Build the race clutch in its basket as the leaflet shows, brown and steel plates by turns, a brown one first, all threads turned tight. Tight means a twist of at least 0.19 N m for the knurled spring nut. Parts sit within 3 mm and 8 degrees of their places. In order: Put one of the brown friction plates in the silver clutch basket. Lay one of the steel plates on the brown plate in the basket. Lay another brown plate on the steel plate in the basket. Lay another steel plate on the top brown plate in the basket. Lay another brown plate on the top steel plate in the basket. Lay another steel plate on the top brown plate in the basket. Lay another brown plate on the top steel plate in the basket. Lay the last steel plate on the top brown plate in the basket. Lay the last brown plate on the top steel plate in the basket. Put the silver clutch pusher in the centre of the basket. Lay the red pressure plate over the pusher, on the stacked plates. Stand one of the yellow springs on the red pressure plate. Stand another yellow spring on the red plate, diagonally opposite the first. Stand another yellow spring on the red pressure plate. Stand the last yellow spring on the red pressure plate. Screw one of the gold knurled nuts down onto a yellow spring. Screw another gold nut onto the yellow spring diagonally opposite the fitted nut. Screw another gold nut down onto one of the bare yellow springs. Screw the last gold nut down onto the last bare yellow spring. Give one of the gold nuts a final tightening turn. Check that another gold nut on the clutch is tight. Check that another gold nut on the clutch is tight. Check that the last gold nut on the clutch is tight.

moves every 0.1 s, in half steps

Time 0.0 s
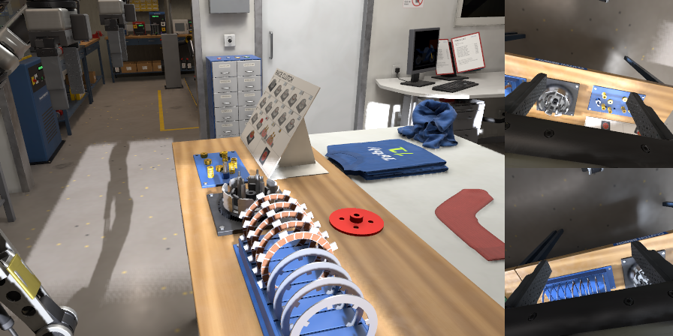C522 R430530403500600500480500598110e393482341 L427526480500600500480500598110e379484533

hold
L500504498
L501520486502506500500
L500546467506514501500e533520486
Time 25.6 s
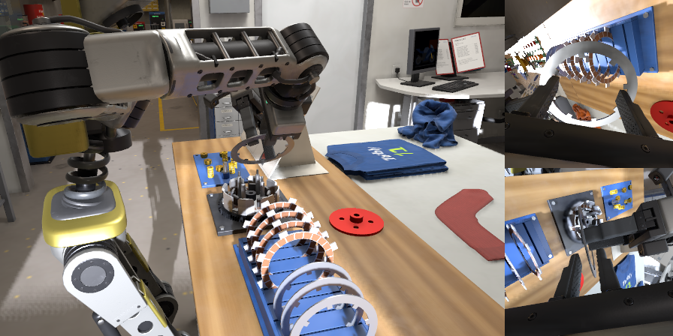C522 R508551420485571569484429569022e455513344 L506562429516570431539560570079e474534535

R503488485498500498500 L497510517509498502500
R506490480491500496500 L494520532517496505500
R508498478483498495500 L493528544524494507500
R507514482475498495500 L492534553529494511500
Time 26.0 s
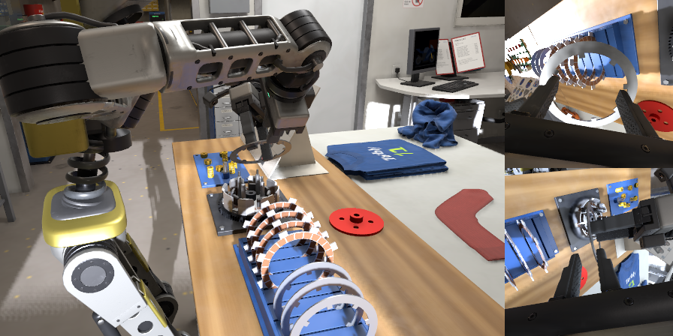C522 R509549416486576564483434574022e455512345 L505567436516578440535553578079e473531537

R506526489468500494500 L491536555531494512500
R505532493466500493500e518486507 L491538557531494510500
R505534493466500493500 L491538559531492510500
R505536493466500493500 L489538559533492510500
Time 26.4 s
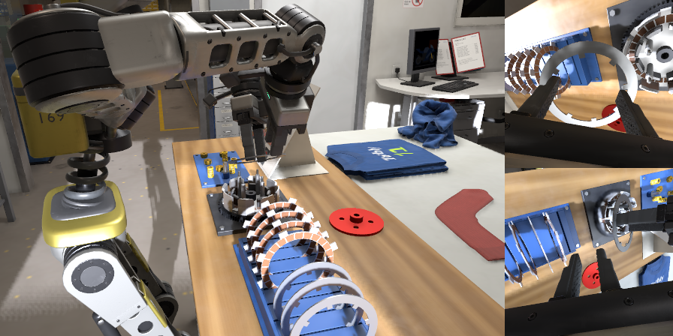C522 R510556414490590543480455587022e459509346 L503575448511591460527536589079e473527538

R505536493466500493500 L491536559533494510500
R505534493466500493500 L489538557531494512500
R507534495466498493500 L491538557531494512500
R507536495468498492500 L493534555531494510500
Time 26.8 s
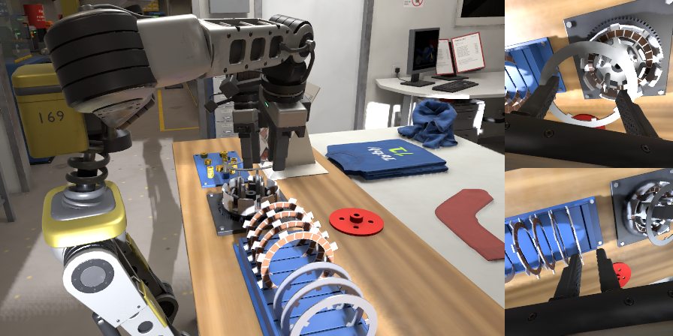C522 R511563413495598519477481596022e467511348 L500583461505599484520515597079e473525537

R505538493470500492500 L491530549526494509500
R503544495478500494500 L493522534520496506500
R502548498485500497500 L496514521513498504500
R500540498 L498506511506498501500
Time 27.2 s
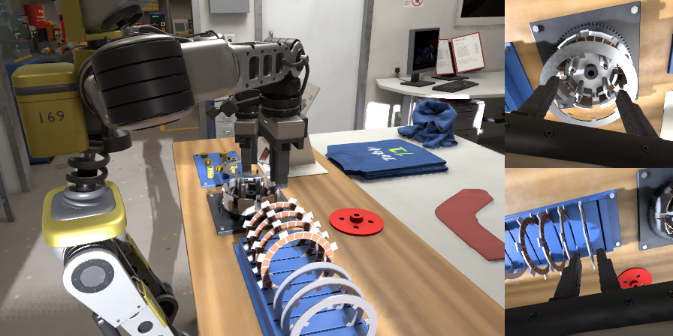C522 R512573411499600501477499597022e475516349 L499588469500600499517501599079e473524536

R500528500498500498500
R500514500
hold
hold
